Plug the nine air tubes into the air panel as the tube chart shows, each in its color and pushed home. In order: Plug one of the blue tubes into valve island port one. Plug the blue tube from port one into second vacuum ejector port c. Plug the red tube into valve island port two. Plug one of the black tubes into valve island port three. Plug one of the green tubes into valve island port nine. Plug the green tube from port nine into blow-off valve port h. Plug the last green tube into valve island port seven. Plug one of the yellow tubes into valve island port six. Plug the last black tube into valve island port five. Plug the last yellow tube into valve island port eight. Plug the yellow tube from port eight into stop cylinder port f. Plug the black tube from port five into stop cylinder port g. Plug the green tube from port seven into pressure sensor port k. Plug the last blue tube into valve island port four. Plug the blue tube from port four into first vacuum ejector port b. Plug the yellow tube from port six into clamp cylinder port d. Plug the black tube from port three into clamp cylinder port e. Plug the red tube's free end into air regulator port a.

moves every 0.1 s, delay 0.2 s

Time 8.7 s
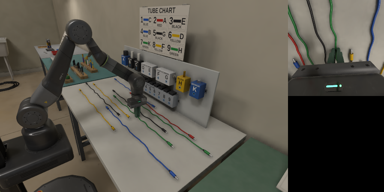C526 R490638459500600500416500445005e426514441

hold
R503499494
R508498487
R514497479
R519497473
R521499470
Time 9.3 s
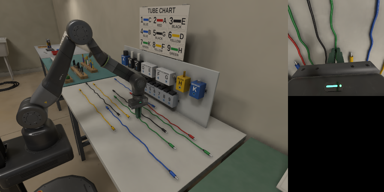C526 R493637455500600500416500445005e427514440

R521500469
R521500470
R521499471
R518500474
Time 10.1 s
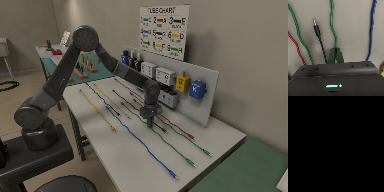C526 R510637432500600500416500445005e438519429

hold
hold
R499499500
R499499500500500500517
hold
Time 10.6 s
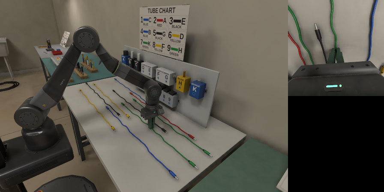C526 R511637431500600500416500445005e439520428

hold
hold
hold
hold
R498498500
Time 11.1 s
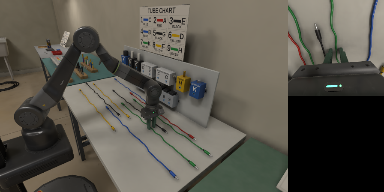C526 R511637431500600500416500445022e439520428

R496490503
R494481508
R488478519501501501500
R482481530502501502500
R476488542504501502500
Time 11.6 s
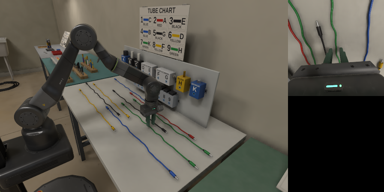C526 R510632433500600500416500445022e437518428

R473494548504501502500
R472497551504501503500
R472497551505502503500
R473497551505502503500
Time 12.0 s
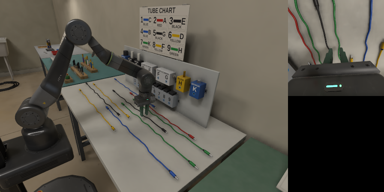C526 R499628452497600505415500447022e429514434

R472498551505501503500
R472498551505501503500
R472497550505502503500
R473497550506502503500
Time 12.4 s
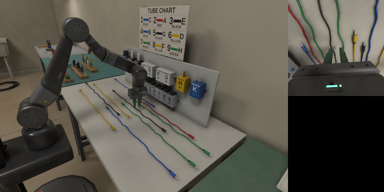C526 R487627474493599512414500449022e423512441

R473497551506502502500
R473497551505501502500
R474497551505501503500
R475498551505502503500
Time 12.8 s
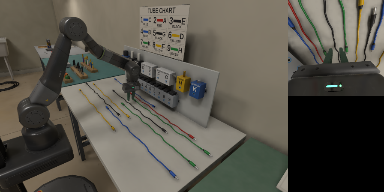C526 R475626496490598519413500451022e417512449

R476499551505502503500
R477499552505501502500
R477500552506501502500
R478500552506501502500
